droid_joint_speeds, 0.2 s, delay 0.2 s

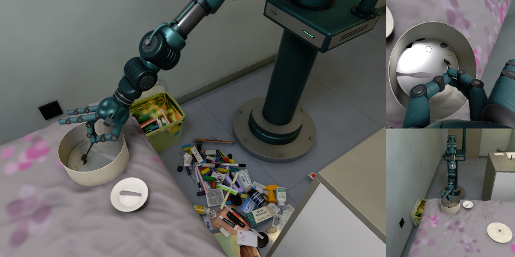R joints -5 81 48 6 6 41, 952 54 648, 71 -4 -70, 54 -61 58, 0, tips 0 -8 139, 35 103 129, 12 1 143, -12 1 141, -35 103 129. Camera 997 676 1346, -35 -54 -77, -84 54 0

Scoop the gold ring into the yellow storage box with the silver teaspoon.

[0.00, 0.03, -0.05, 0.00, 0.02, 0.00, 1.00, 0.000, 0.000, 0.000, 0.000, 0.000, 0.000, 0.000, -0.021, -0.016, 0.000, 0.000, 0.000, 0.000, 0.000, 0.000]
